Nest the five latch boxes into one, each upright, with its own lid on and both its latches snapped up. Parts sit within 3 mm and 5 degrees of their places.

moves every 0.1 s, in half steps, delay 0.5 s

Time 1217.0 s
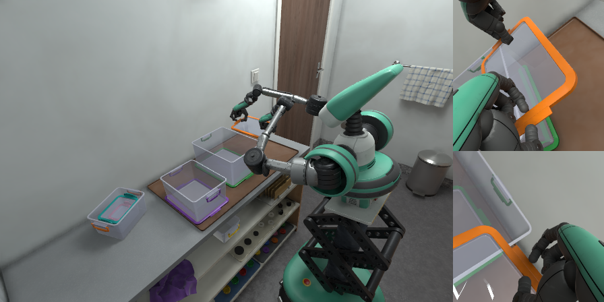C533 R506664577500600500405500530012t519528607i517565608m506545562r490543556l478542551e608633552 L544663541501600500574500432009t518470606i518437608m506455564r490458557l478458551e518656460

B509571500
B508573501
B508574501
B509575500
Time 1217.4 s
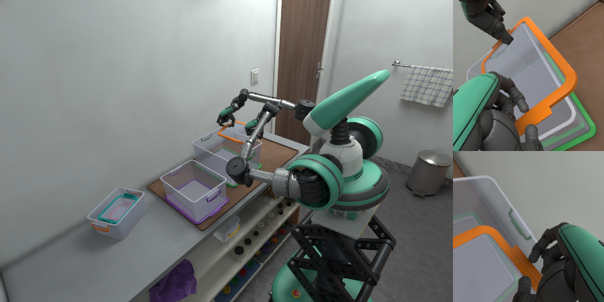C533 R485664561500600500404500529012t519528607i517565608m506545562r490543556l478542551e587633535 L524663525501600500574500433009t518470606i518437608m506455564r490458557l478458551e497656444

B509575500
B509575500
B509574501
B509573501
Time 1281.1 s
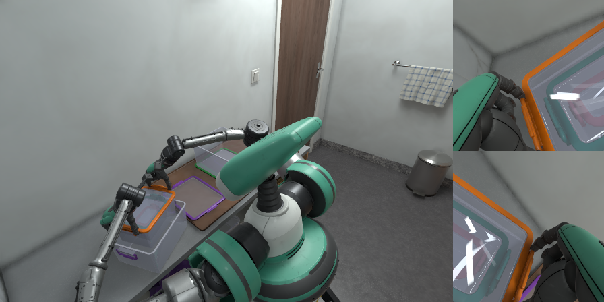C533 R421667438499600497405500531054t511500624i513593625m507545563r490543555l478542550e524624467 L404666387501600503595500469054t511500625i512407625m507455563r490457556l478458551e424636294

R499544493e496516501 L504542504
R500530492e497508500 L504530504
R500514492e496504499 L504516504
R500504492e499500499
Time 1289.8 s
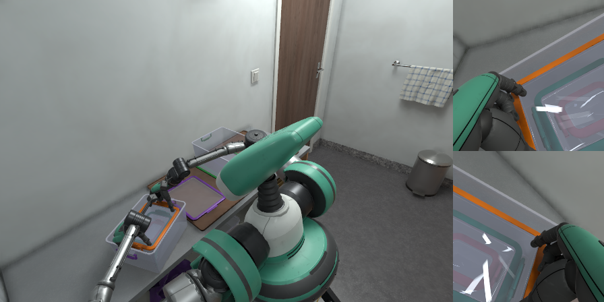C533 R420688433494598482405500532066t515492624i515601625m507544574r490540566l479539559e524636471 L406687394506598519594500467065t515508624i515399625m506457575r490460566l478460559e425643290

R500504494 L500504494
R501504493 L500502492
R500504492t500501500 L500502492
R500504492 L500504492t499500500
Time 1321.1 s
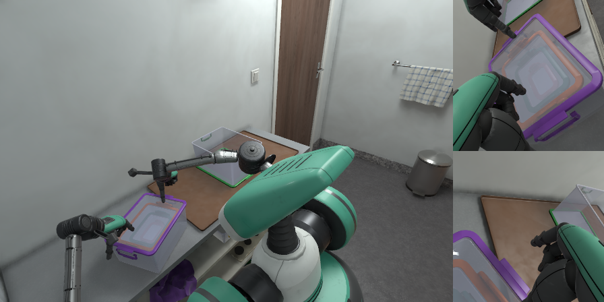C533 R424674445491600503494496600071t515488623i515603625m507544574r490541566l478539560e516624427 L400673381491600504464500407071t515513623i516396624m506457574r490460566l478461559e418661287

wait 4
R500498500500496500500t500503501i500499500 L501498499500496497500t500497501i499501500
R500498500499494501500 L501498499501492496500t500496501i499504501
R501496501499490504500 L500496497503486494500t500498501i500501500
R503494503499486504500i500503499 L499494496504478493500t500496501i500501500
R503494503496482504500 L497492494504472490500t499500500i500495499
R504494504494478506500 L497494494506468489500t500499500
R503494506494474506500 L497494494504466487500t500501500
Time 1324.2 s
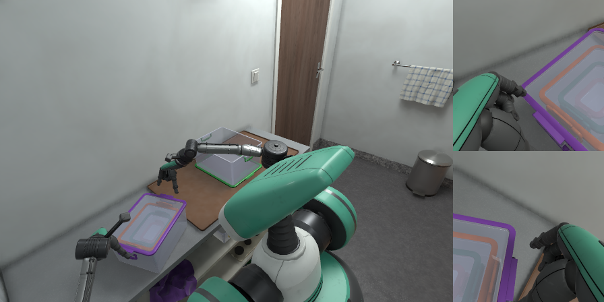C533 R426674449483593467414502551066t516490624i515599626m507544574r490541566l478539560e540637445 L399672375515594532581507441067t515509624i515399625m506457574r490460566l478461559e425657265

R501504501499492501500 L501504499501488496500
R500500500499496501500
hold
hold
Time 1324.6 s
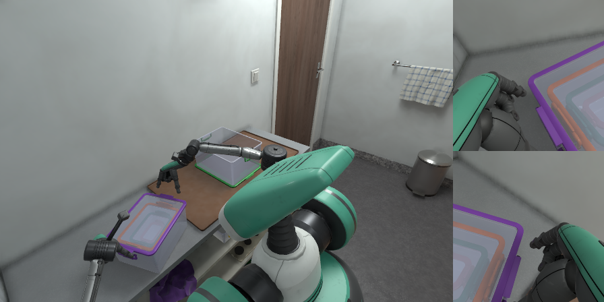C533 R426675449485591461407500537066t516490624i515599626m507544574r490541566l478539560e539641445 L399675374514591538592502461067t515509624i515399625m506457574r490460566l478461559e425656264

L500498500
hold
hold
R499508501 L503506503
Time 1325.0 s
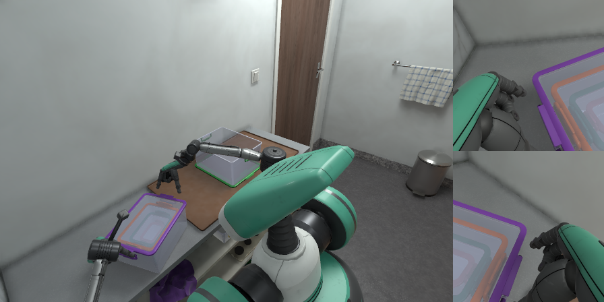C533 R426676449486590460406500534066t516490624i515599626m507544574r490541566l478539560e539643445 L399676374514591540594500466067t515509624i515399625m506457574r490460566l478461559e425656264

R497520503 L507516504501498499500
R497534503500498500500 L507530504
R499542501 L504540501500498500500
R497544497 L503542506
R497542491501500499500 L504540507
R495530486 L504528513
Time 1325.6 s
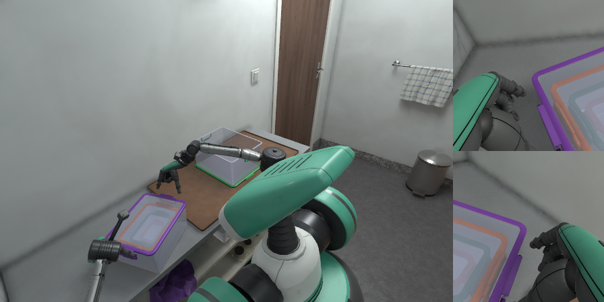C533 R425678450486590460406500534066t516490624i515599626m507544574r490541566l478539560e539644445 L399677375514591540594500467067t515509624i515399625m506457574r490460566l478461559e425657265

R493516482e499498499 L507516516
R496506484 L505508514
R497500489 L504502510
hold
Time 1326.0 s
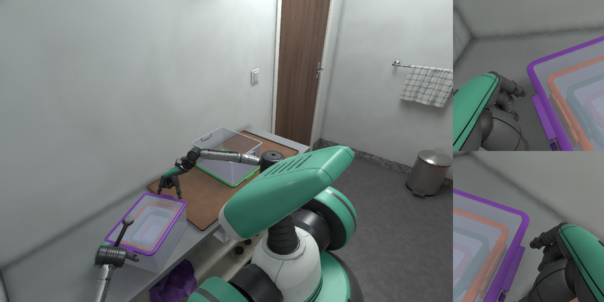C533 R425687449486591460406500533066t516491624i515599626m507544574r490541566l478539560e538648445 L400686376514590540594500467067t515509624i515399625m506457574r490460566l478461559e426659264

Ri500504499 L501498501
hold
Ri500504499
Rt500504500i500498500 Lt500496500i500502500
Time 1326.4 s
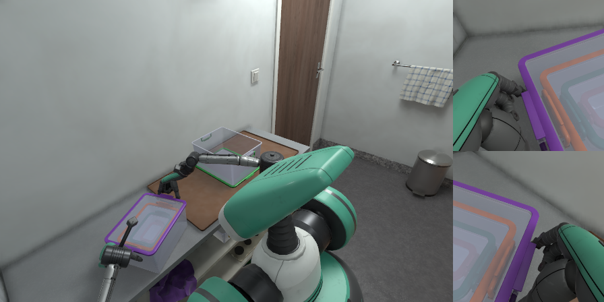C533 R424689446486591460406500533066t516490624i515600626m507544574r490541566l478539560e538648445 L401688379514590540595500467067t515509624i515399625m506457574r490460566l478461559e425662267

Rt500506501i500491501 Lt500494500i500504500
Ri500495500 Lt500494500i500499499
Rt499503500i500504499 Lt500498500i500496499
Rt499506501i500503499r500500499 Lt500495502i500499500m500500499r500500499l501500499
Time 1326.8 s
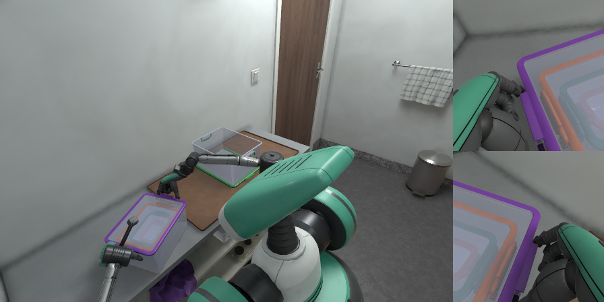C533 R424689446486591460406500533068t516491624i515603625m507544574r490541566l478539560e538648445 L401688379514590540595500467067t515509624i515399625m506457574r490460566l478461559e425662267

Rt499509502i500498501m500500497r500500497l501501497 Lt500492502i500504501m500500497r500500497l501500497
Ri500495501
R501500504t500507500i500494501m500500497r500500497 L497500497i500505501m500500497r500500497
R503498509t500506500i500496501m500500497r500500497l500500498 L496500493m500500497r500500497l501499498
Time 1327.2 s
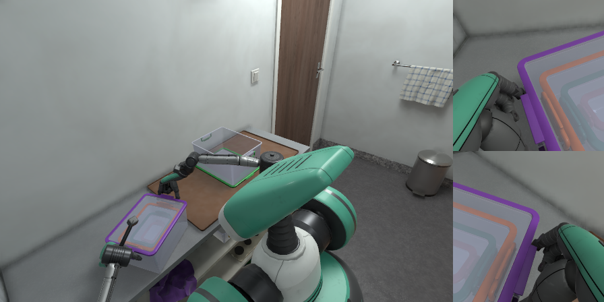C533 R424689446486591460406500533061t516494624i515597626m507544574r490541566l478539560e538648445 L401688379514590540595500467061t515505624i515402626m506457574r490460566l478461559e425662267

R503498511t500506500m500500497l500500498 L496496490t500494501m500500497l501499498
R503494511t499506501i500496501m500500497r500500497l500500498 L496494487t499493500m500500497r500500497l501499498
R503492511m500500497r500500497l500501498 L494492489m500500497r500499497l500500498
R504490513m500500497l500501498 L496490490m500500497
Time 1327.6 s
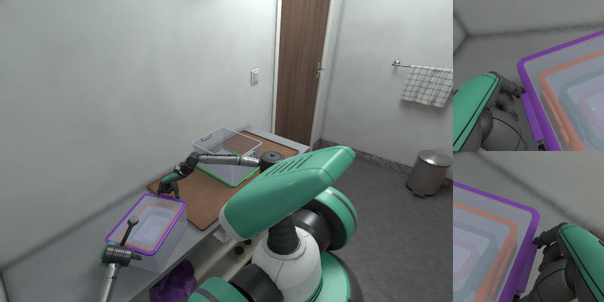C533 R424689446487591460406500533057t515498625i515596626m507544571r490541563l479540557e538648445 L401688379514590540595500467058t515502625i515403626m506457571r490460563l479461557e425662267

R504488510t499505500m500500497r500501498l500501498 L496488493i500504501r500499498l500499498
R501488507 L497486494m500499498
R501488504l500501499 L499486496i500505501r500499499l500499499
R501488501r499501499 L499490496t498495500
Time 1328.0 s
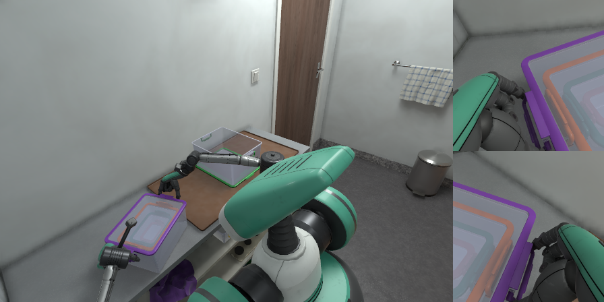C533 R425688448486591460406500533055t515500625i515595627m507544567r490541560l479540554e538648445 L401687377514590540595500467055t516500625i515404627m506456567r490460560l479460554e426660265

R501490501 L499494499
hold
Lt499494501i500503500
hold
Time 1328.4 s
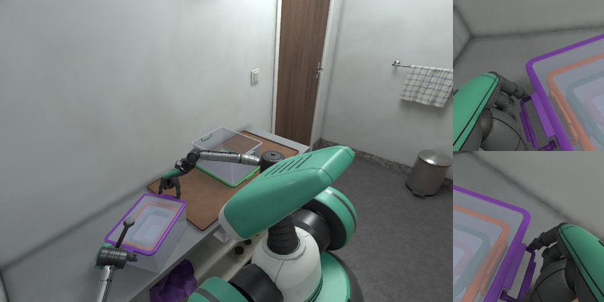C533 R425686449487591460406500533055t515500625i515595627m507544565r490541558l478541553e538647445 L400684376514591540595500467055t516500625i515405627m506456565r490459558l479459552e426658264

Rt500504500i500497500 Lt499495501
Rt500501500i500499500 Lt500499500i500501500
Rt500499500i500501500 Lt500501499i500500501
Rt500499500i500501500 Lt500502499i500499500
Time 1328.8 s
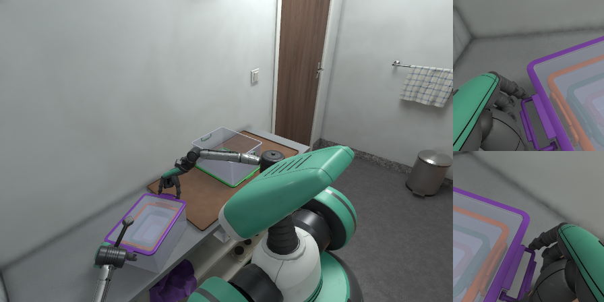C533 R425685450487591460406500533054t515500625i516595627m507544565r490542557l478542552e538646445 L400684375514591540595500467055t515500624i515405627m506455565r490458558l478459552e426658264

Rt500498500i500502500 Lt500502500i500498500
R500500500t500497500i500502499 Lt500503500i500498499
Ri500504499 Lt500505500i500496499m500500501r500500501l500500501
Rt500495500m500500503r500500502l500500502 Lt500506500i500496499m500501505r500500502l500501504
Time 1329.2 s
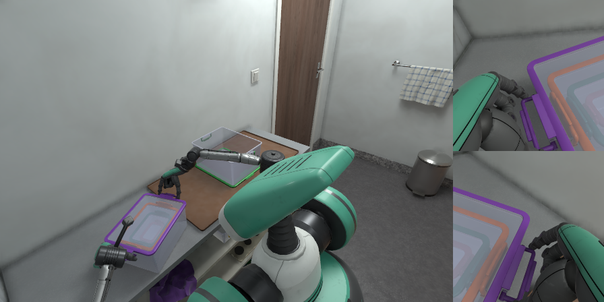C533 R425685450486591460406500533056t516500625i516596626m507544565r490542557l478542552e538646445 L400684375514591540595500467056t516501625i516405626m506455565r490458558l478459552e426658264

Rt500495499i500503499m500500506r500498503
Rm500499507r500498506l501498504 Lt500503500m500501505r500500502l501501504
Ri500502499m500500506r500499505l500499503 L501500499m500500504r500500502l501501503
R503502509t499498500r500500504 L499502490m500500504
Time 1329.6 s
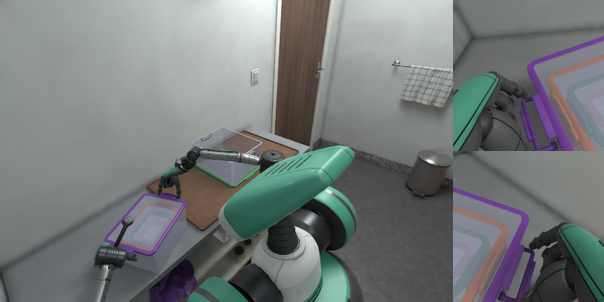C533 R425685450486591460406500533060t516496625i516598626m507544565r490542557l478542552e538646445 L400684375514591540595500467060t516504624i516404627m506455565r490458558l478459552e426658264

R507506518m499500502l500500502 L496506482i500499500r500500502l500500502
R510510521r500500502 L492508477m500500502r500500502l500500502
R510510519m500500501 L493510479
R506508511m500500501l501500501 Lr500500502
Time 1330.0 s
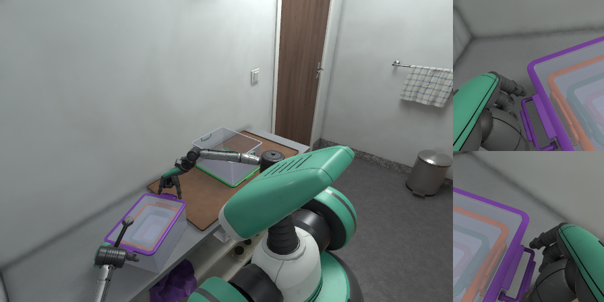C533 R425685450486591460406500533064t516492624i516598626m507543572r490540563l478540556e538646445 L400684375514591540595500467067t516509624i515398625m506457571r490458561l479460557e426658264

L499502496
hold
Rl500499501 Lr500501501
hold
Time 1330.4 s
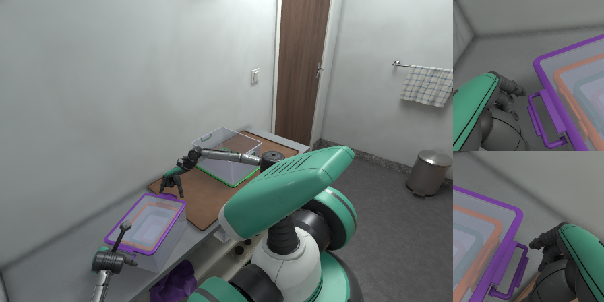C533 R427687454486591460406500533065t515490624i516598626m506543574r490540565l478540558e539648445 L398686371514590540594500467067t516510624i515399625m506457574r490458563l479461559e428655259

hold
Rt500507500i499499499 Lt499493500i499505500r500501501
Rt500513500i499493499 Lt499487500i499510500
Rt500513500i499493499 Lt500487500i500510500
Rt500512500 Lt500488500
Rt500512500i500494499 Lt500493500i500506499
Rt500506500i500490500 Lt500493500i500510499
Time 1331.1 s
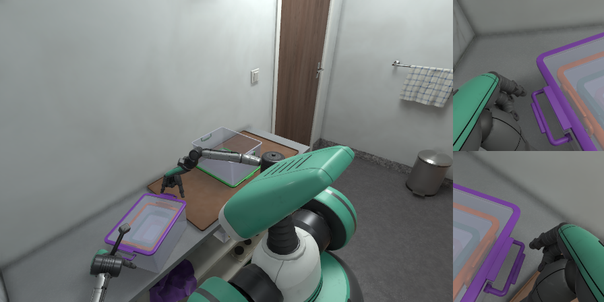C533 R427687454486591460406500533065t515491624i516598626m506543574r490540566l478539559e539648445 L398686371514591540595500467067t516509624i515399625m506457574r490459565l479461560e428654259

Rt500505500i500495500 Lt500494500i500504500
Ri500495500 Li500505500
Rt501506500i501495500m500500499 Lt500494500i500506500
Rt500501500i500498500m500501500 Lt500500501i500502500
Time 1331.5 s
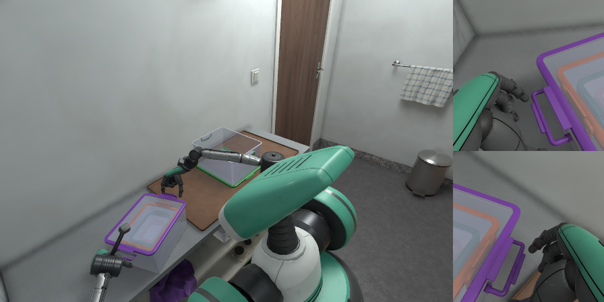C533 R427687454486591460406500533046t515506624i515590625m506543574r490540566l478539559e539648445 L398686371514591540595500467046t515494624i515410626m506457574r490460566l479461560e428654259

Rt501506500i501493500m500500499 Lt500494500i500507500
Rt500498500i500501500m500500501 Lt500501500i500498500
R499504499 L500504503
R494510491499500501500 L501512510
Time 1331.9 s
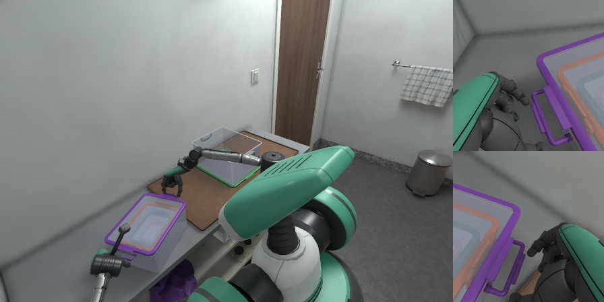C533 R427687454486591460406500533035t515512624i515582625m506543574r490540566l478539559e539648445 L398686371514591540594500467035t515488624i515418625m506457574r490460566l479461560e428654259

R493508487 L501512513i500499500
R494496489 L503500511
R497484494 L503486506
R499478496 L503478503
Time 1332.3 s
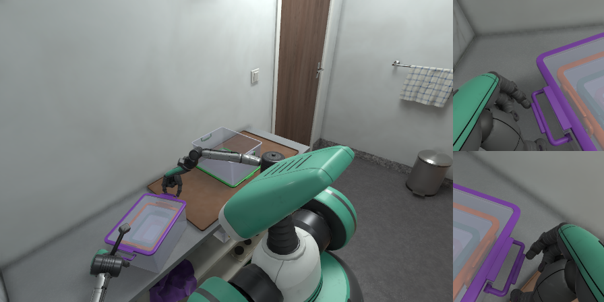C533 R427687454486591460406500533030t516515624i515578625m506543574r490540566l478539559e539648445 L398686371514591540594500467030t515484625i515422625m506457574r490460566l479461560e428654259

R500476494 L503476503
R500476494t501501500 L501476504
R497478494 L501478507
R497480491 L504478510
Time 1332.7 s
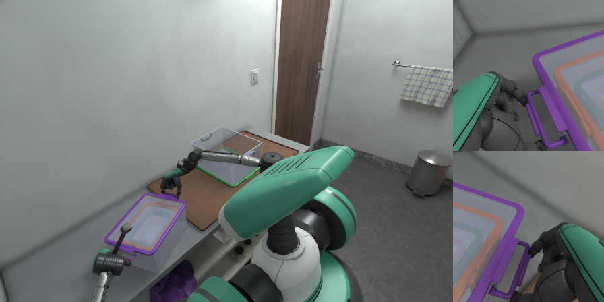C533 R426688452486590460406500533034t515513624i515580625m506543575r490540566l478539559e538648445 L398687373514591540595500467033t514486624i515420625m506457574r490460566l479461560e427657261

R496482490e501484499 L504482510
R499486490 L504484510
R497490489 L504488510
R497494489 L506494511
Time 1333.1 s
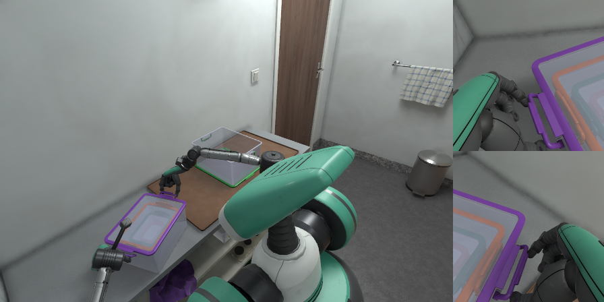C533 R425683451486590460406500533034t515513624i515580625m506543575r490540566l478539559e538646445 L399683374514591540595500467033t515486624i515420625m506457574r490460566l479461560e426657263

R494496489 L505498514
R495498486t501499500 L505498514
R495500483 L507500516500502500500t503500500
R493500482 L508500517i502500500
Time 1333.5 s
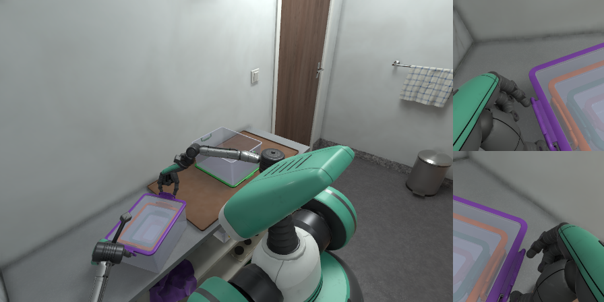C533 R425680449486590460406500533033t515514624i515580625m506543575r490540566l478539559e538644445 L400679376514591540595500467033t515486624i515420625m506457574r490460566l479461560e425659266

R495500483t505499501 Lt505500500i503500500
Ri503501500
Rt506499501 Lt506501501
Rt508499501 Lt507500501i504500501
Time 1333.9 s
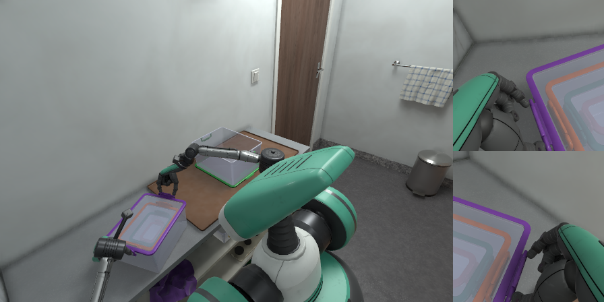C533 R424679448486591460406500534033t512514624i514580625m506543575r490540566l478539559e537644445 L400678378514591540595500468033t512487624i513420625m506457574r490460566l479461560e424660269

Ri504500501 Lt508500501
R495502483t509499501 L507500513i505500501
Rt510499500i505500501 Lt509501500
hold
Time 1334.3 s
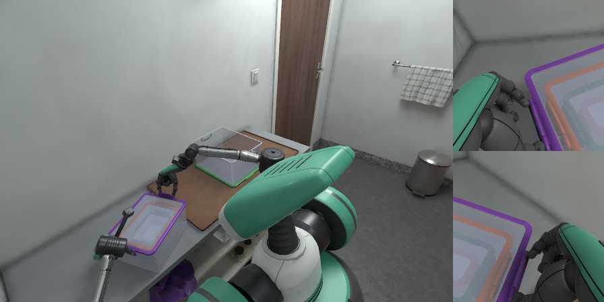C533 R424679448486591461406500534033t511514624i513580625m506543575r490540566l478539559e537643445 L400678378513591539595500468033t512487624i513420625m506457574r490460566l479461560e424661270

Rt511498500 Lt510500500i505500501
R495502483 L508500509t511500500i506500501
R496502487t512499501i505500501 L507500507
R497502489t512499500 L507500504t512501500
R499500490 L506500503i505501501
R499500493 L504498501
R499500493t510499500 L504498499
R500500497i502501500 L503498497
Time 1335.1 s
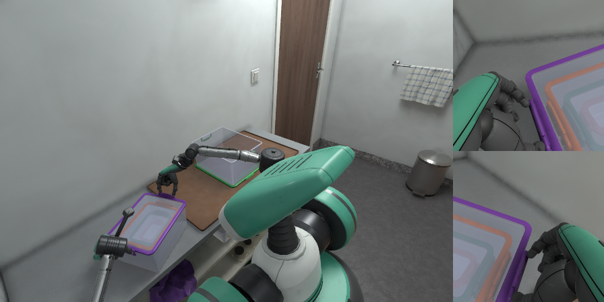C533 R424679448486591461406500534033t513513624i514580625m506543575r490540566l478539559e538643445 L400678378513591539595500468033t513486624i515419625m506457574r490460566l479461560e424661269

R501500501t508500500 L501498493t507500501i502501500
R503492506 L500490492t500493500i498505499
R506480509t505500500i498500499 L499480487t497484498i497513497m500500497r500500497l500500497
R506470509t502500500i497500499 L497470489t494500499i496499499m500500501r499500500l501500500
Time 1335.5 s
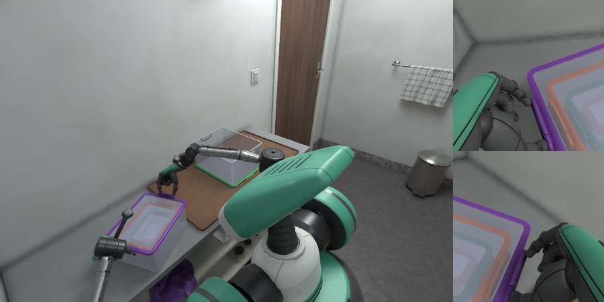C533 R424679449486591461406500534034t516513624i517580626m506543575r490540566l478539559e538644445 L400679377513591539595500468034t517487624i518419626m506457574r490460566l479461560e424660268

R504464507t494501500i497500499 L497462491t496506500m500500501r500500501
R500468503t492501500i498500500 L499468499r500500502l500500502
R500482500 L500484500
Rt496500500 Lt499501500
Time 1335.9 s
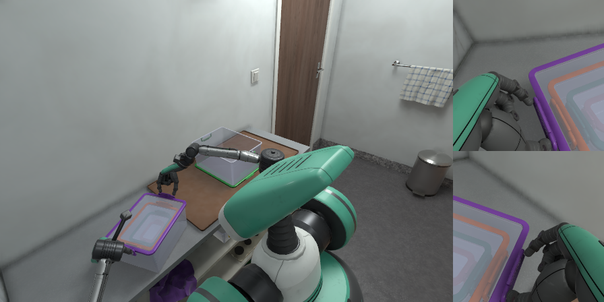C533 R425679450486590460406500533035t522512624i519581626m506543575r490540566l478539559e538644445 L399678376514591540594500467030t521484625i518422626m506457574r490460566l479461560e425658266

hold
hold
hold
R500488500
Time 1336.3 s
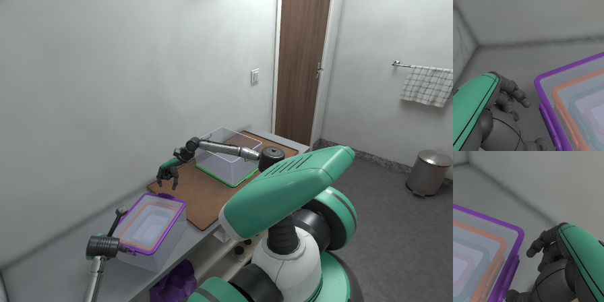C533 R425672451486590460406500533034t517513624i515581625m506543575r490540566l478539559e537641444 L399671374514591540594500467033t516486624i515420625m506457574r490460566l479461560e424657266

R500476500
R500466500
R501464499
R501464499
R501470499e497480497
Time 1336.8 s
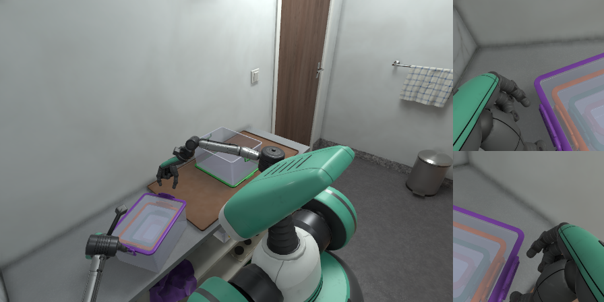C533 R425671451486590460406500533034t515513624i515581625m506543575r490540566l478539559e537641444 L399671374514591540594500467033t515487624i515420625m506457574r490460566l478461560e424657266

R500482500
hold
hold
hold
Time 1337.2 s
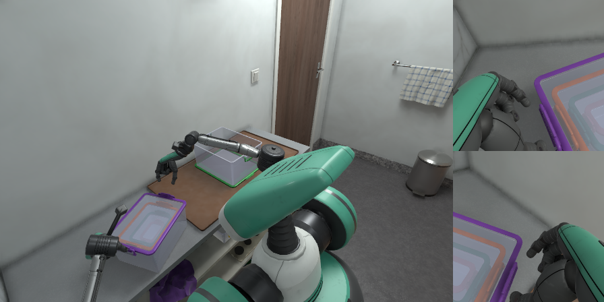C533 R425664451486590460406500533034t515513624i515581625m506543575r490540566l478539559e536638444 L399671374514591540594500467033t515487624i515420625m506457574r490460566l478461560e424657266

B502496500
B505488500
B508478500
B512470500
B515462500
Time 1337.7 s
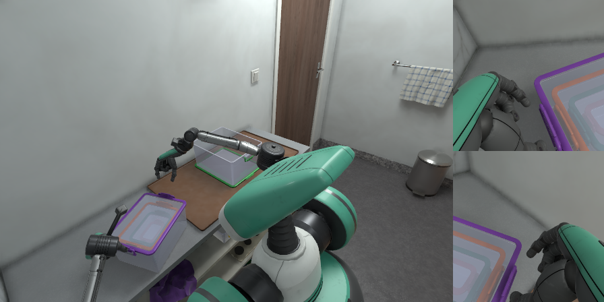C533 R425662451486590460406500533034t515513624i515581625m506543575r490540566l478539559e536636444 L399671374514591540594500467033t515487624i515420625m506457574r490460566l478461560e424657266

B518455500
B520449501
B522444501
B524440500
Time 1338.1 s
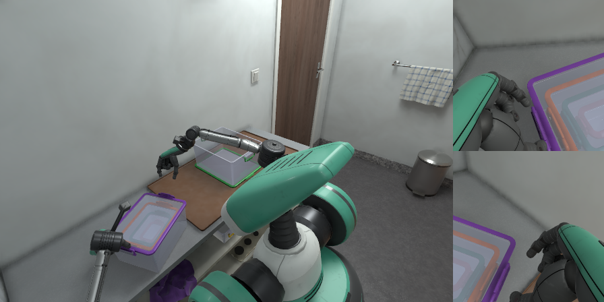C533 R428662458486591460406500533034t515513624i515581625m506543575r490540566l478539559e539636451 L402671382514591540594500467033t515487624i515420625m506457574r490460566l478461560e428657274

B525436500
B526434500
B526434501
B526435500
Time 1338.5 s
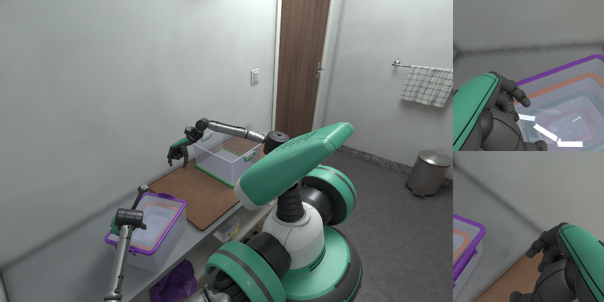C533 R437662479486591460406500533034t515513624i515581625m506543575r490540566l478539559e548636472 L411671403514591540594500467033t515487624i515420625m506457574r490460566l478461560e437657295

B525437500
B523440500
B522444501
B520449500
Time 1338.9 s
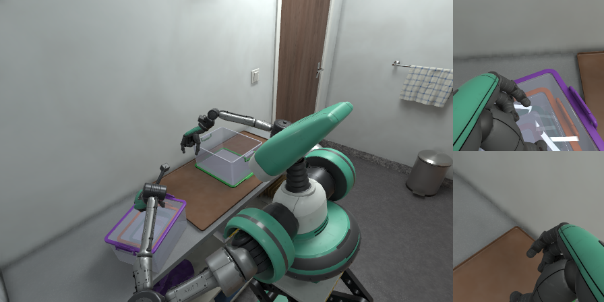C533 R449662507486590460406500533034t515513624i515581625m506543575r490540566l478539559e559636500 L423671431514591540594500467033t515487624i515420625m506457574r490460566l478461560e448657322

B517455500
B514463500
B512471500
B509479500
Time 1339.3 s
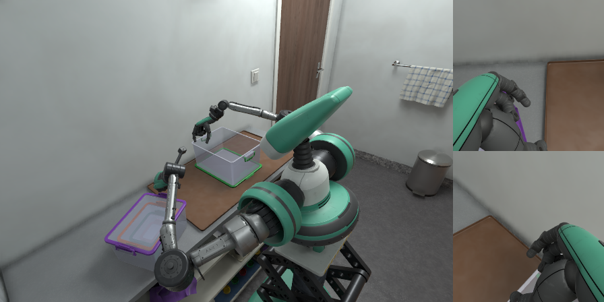C533 R459662533486590460405500533034t515513624i515581625m506543575r490540566l478539559e570636525 L433671456514591540594500467033t515487624i515420625m506457574r490460566l478461560e459657348

B505488500
hold
hold
hold
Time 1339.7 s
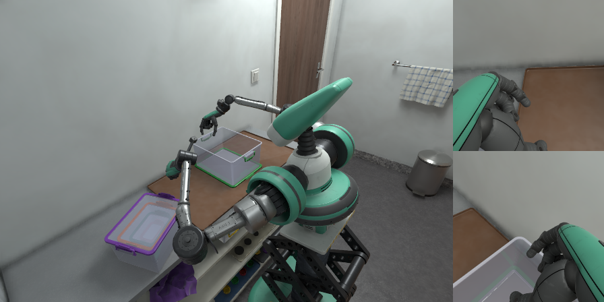C533 R467662549486590459406500533034t515513624i515581625m506543575r490540566l478539559e577636542 L441671473514591539594500467033t515487624i515420625m506457574r490460566l478461560e466657364

hold
hold
hold
hold
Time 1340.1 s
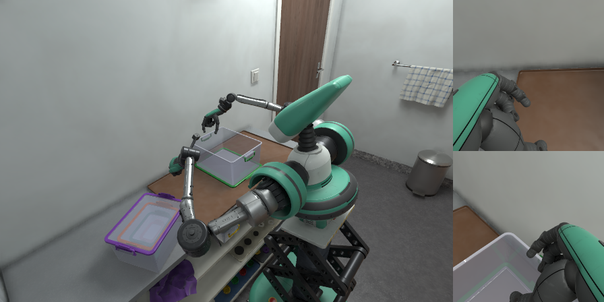C533 R467662552486590460406500533034t515513624i515581625m506543575r490540566l478539559e578636545 L441671475514591540594500467033t515487624i515420625m506457574r490460566l478461560e467657367

hold
hold
hold
R503498506504498499500t500498500i500502500 L510496504497498500500t500502500i500498500
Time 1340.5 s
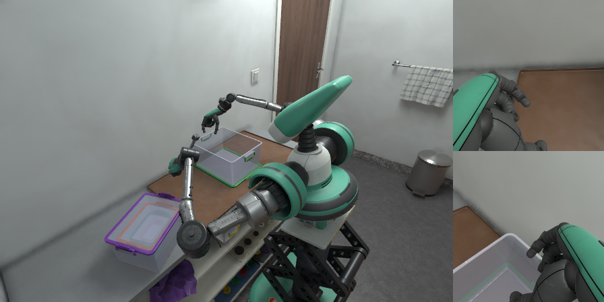C533 R467662552486590460406500533034t515513624i515581625m506543575r490540566l478539559e578636545 L441671475514591540594500467033t515487624i515420625m506457574r490460566l478461560e467657367

R507496513510496499500t500497500i500503500 L521490507496496501500t500503500i500497500
R512492521516494499500 L538484513493494501500
R518488533521490496500 L552480519487492501500
R521488541528488495500 L569476528483488503500
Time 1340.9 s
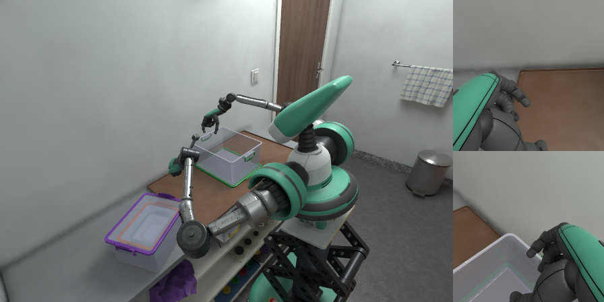C533 R467662552486590460406500533034t515513624i515581625m506543575r490540566l478539559e578636545 L441671475514591540594500467033t515487624i515420625m506457574r490460566l478461560e467657367

R522490546534486495500 L582476535482486504500e473504607
R526494550535486493500 L590480538480486503500e476478613
R528494548535486493500 L594486537477486502500e481452610
R526500547534486495500 L593492535477486502500e489422600
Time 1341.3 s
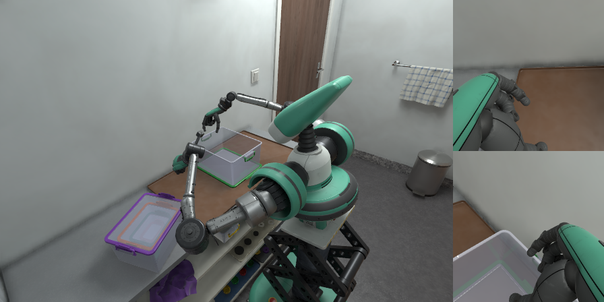C533 R470661557489595469404498528038t515510624i515583625m506543575r490540566l478539559e578635545 L448668477512593535596499471037t515489624i515417625m506457574r490460566l478461560e464659375

R523504544533486496500 L589498534480486503500e499390585
R525512546534486495500 L586502534480484503500e512374581
R525518546535486493500 L584504532480484503500e528380587
R525524543531486495500 L577506528482486501500e537406581
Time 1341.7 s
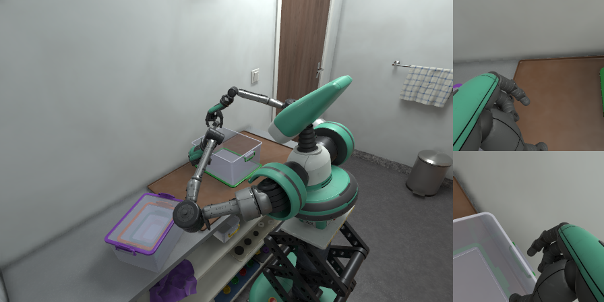C533 R475660568496600493402497517038t515510624i515583625m506543575r490540566l478539559e580632545 L466665484506597523598498482037t515489624i515417625m506457574r490460566l478461560e459656398

R521528536527488496500 L566508525484488501500e540428573
R515522527521492496500 L548504518490490501500e533454551
R510514519514494497500 L531504512493494501500e525470534
R504506507 L515502504
